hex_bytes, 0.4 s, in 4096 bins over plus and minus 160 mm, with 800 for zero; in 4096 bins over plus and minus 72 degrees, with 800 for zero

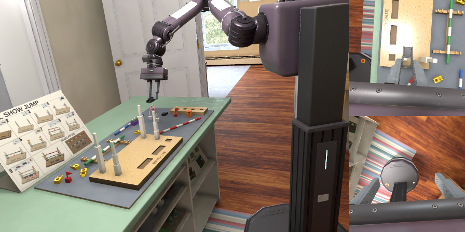R 554 280 1579, 0 100 0, 99 0 15, 110. L -133 335 1187, -18 91 -37, -90 0 43, 21. Base. Camera 1379, -4 34 94, 99 11 0

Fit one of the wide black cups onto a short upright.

8047FE8018008008000007B57F49158067F37F3E56800800800
